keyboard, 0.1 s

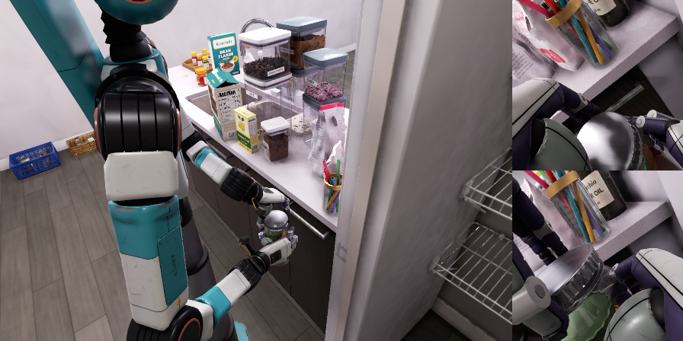R 4 750 667, -4 31 95, 100 0 4, 79, tips 14 3 123, 20 100 120, 4 93 123, -13 95 120, -28 92 103. L 1 684 664, 0 100 0, -80 0 -60, 88, tips 14 4 122, 23 -99 121, 6 -99 123, -8 -31 78, -18 -32 70. Camera 1650, -5 59 80, 100 9 0

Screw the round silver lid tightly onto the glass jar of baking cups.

R> x15 L> d1 w2
